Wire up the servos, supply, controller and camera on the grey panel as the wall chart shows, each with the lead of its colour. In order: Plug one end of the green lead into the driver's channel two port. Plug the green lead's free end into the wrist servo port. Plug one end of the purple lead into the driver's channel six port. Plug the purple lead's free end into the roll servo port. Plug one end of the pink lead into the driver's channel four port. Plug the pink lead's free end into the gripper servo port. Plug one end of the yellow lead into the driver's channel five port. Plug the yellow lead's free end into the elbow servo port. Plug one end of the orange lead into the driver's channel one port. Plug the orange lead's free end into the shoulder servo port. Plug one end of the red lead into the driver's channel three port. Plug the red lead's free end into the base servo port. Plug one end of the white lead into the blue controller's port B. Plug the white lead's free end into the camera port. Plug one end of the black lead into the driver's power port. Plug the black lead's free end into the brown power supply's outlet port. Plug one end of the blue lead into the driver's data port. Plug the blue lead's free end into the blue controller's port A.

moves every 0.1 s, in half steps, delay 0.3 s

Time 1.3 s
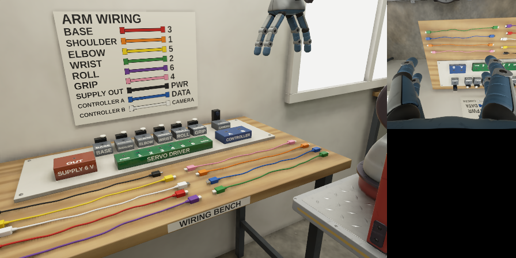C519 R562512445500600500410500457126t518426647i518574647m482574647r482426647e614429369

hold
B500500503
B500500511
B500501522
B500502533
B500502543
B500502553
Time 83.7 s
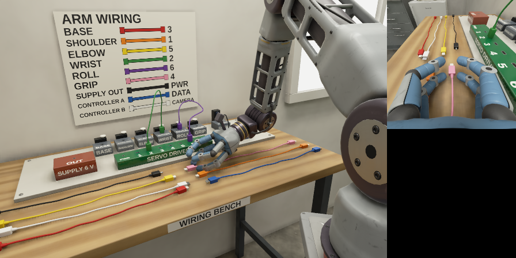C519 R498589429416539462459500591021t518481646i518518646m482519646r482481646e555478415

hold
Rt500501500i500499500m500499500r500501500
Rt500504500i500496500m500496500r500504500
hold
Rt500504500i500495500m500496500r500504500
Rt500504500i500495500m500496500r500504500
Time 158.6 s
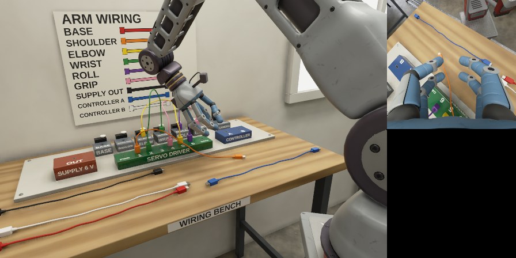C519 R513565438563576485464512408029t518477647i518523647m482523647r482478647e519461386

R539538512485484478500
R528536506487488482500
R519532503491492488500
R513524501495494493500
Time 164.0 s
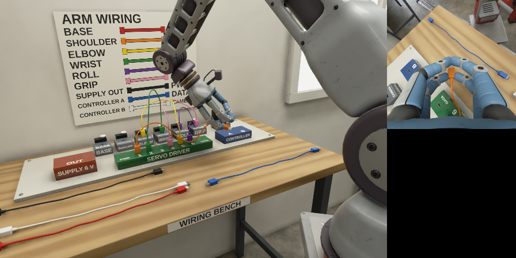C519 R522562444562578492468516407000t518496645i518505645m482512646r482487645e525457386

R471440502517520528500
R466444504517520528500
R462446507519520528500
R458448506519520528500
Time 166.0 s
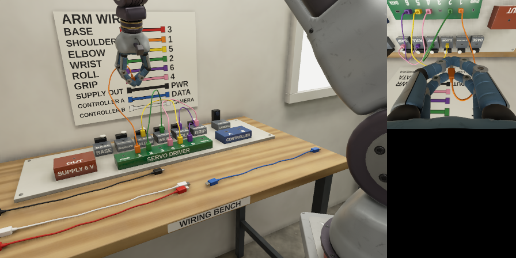C519 R450533461488595530410502457000t518496645i518505645m482512646r482487645e520452374

R490606506
R498604504
R501598503
R500582500
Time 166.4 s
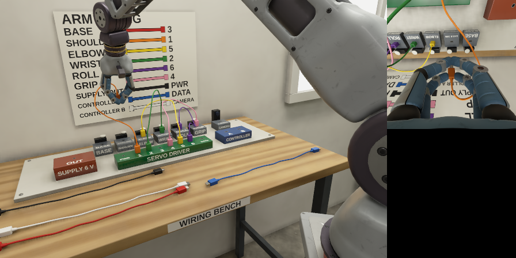C519 R437550464486594531410501457000t518496645i518505645m482512646r482487645e510462380

R502566501
R500546500
R500532500
R500514500
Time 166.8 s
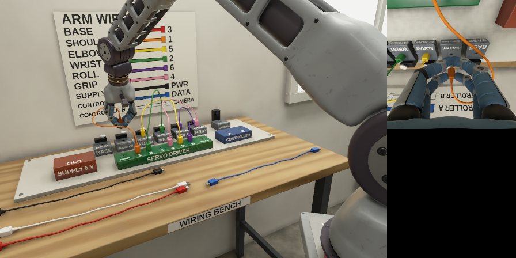C519 R437570464486594531410500457000t518496645i518505645m482512646r482487645e506469384

hold
hold
hold
R500500500
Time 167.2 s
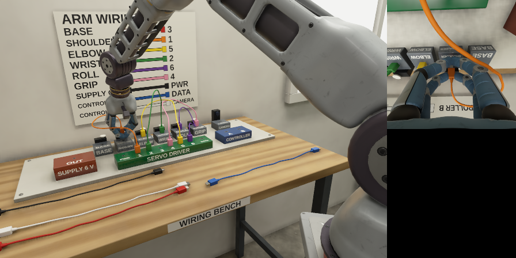C519 R437577464486594531410500457000t518496645i518505645m482512646r482487645e505472386

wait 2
R500502500
R499504497500502500500
R499508497
R500510500
R500512500
R500510500498500499500
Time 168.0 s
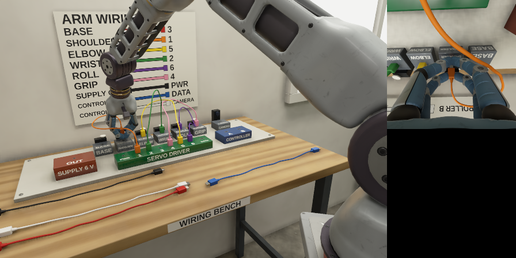C519 R437577464486594531409500458000t518496645i518505645m482512646r482487645e505472386

R500510500
R502510501493500496500
R502508496482500490500
R502510496473500487500
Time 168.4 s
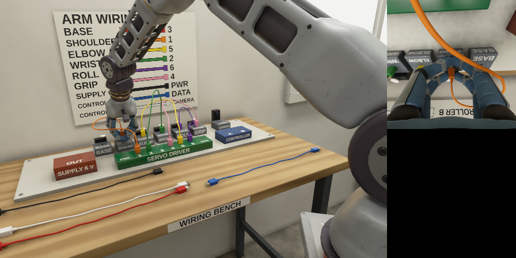C519 R437579464486594531409500458000t518496645i518505645m482512645r482487645e504473386

R501512494471500486500m500462474
R501514494476500489500
R501518494m500462475
R502518496
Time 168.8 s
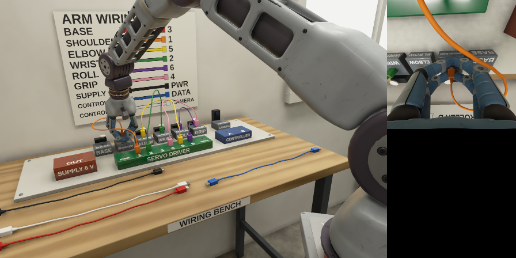C519 R437580464491597522409501458000t518496645i518505645m482512645r482487645e503477389

R501520498
R501522498
R501526498r500539475
R502528496
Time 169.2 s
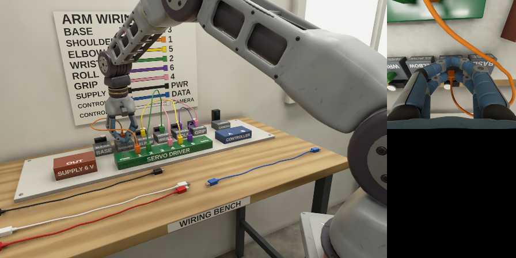C519 R437581463495599513409500458000t518496645i518505645m482512645r482487645e501482392

hold
R500502500500500500500
R501500498496500498500
R500504500496500498500
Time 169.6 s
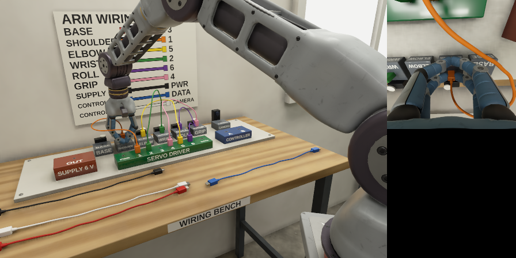C519 R437582463494599513409500458000t518496645i518505645m482512644r482487645e501482392

hold
hold
hold
R500500500500500500500
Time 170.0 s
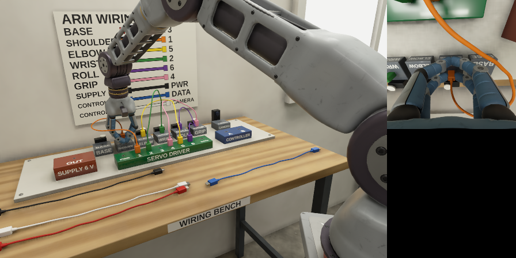C519 R437581463495599513409501458000t518496645i518505645m482512645r482487645e501482392

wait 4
Rt500521486i500467476m500466479r500535479
Rt500507494i500485490m500482491r500519491
Rt500491501i500507500m500501500r500501500
Rt500487502i500514502m500506502r500495502
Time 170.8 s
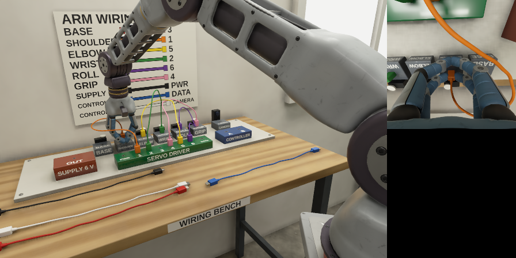C519 R437581463495599513409501458000t518496645i518505645m482512645r482487645e501482392

Ri500514502m500507501r500494501
Rm500506501r500495501
Rm500503500r500498500
Rm500500501
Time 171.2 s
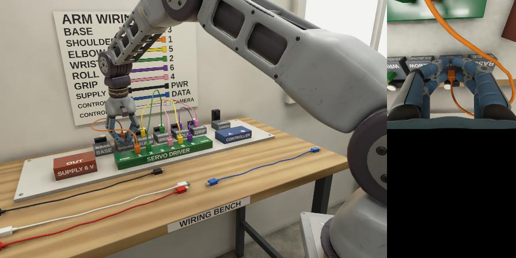C519 R437581463495599513409501458010t518486646i518512646m482516646r482484646e501482392

R500490500498500499500m500499500
R501474498496500498500
R501452498
R501432498
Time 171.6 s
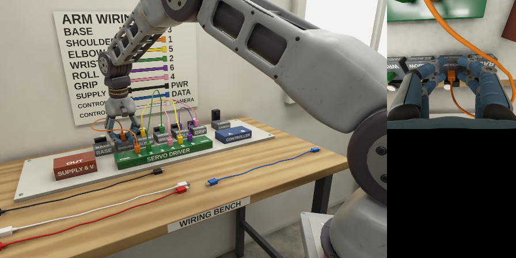C519 R437581463495599513409501458021t518482647i518519646m482520647r482481647e501482392

R500412500
R500400500
R500390500
R501388498t500499500
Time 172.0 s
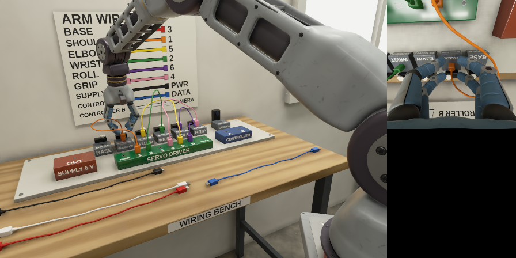C519 R437570463495599511409501458021t518482647i518519646m482519647r482481647e502479391

R506390489498494495500
R516396479495488488500
R525418468494480481500t500499500i500502500m500502500r500499500
R531446460493476476500i500501500m500501500
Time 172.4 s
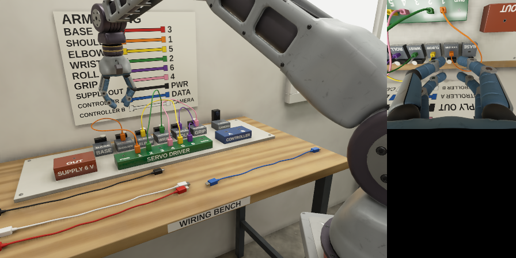C519 R438547462496599511409501458021t518481647i518519646m482519647r482481647e505473388

R534472455492472473500t500498500i500502500m500502500r500498500
R537488454490472472500t500499500i500501500m500501500r500499500
R537496454490472472500t500498500i500502500m500502500r500498500
R535500453490472472500t500499500i500501500m500501500r500499500
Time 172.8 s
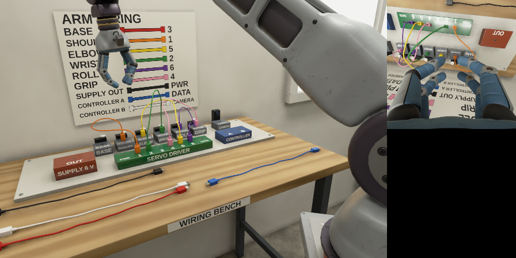C519 R443532455508599508418511445024t518480647i518520646m482520647r482480647e506469384

R535502453492472473500t500498500i500502500m500502500r500498500
R536506451492472473500t500500499i500501500m500501500r500499500
R536508451492472473500t500499500i500501500m500501500r500499500
R536512451490474472500i500501500m500501500r500499500
